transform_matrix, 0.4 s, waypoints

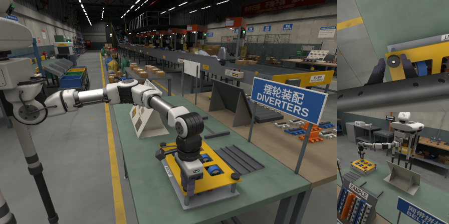R 729 -339 88, 1 0 -100, -3 100 0, 38. Base. Camera 534 -775 534, 27 89 -36, 96 -29 -1
matrix: -0.999 -0.032 0.005 0.729 -0.032 0.999 0.002 -0.339 -0.005 0.002 -1.000 0.088; gripper: 0.038
base: 0.000 0.000 0.000

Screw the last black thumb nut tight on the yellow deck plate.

matrix: -0.556 -0.831 0.004 0.729 -0.831 0.556 -0.002 -0.339 -0.001 -0.005 -1.000 0.088
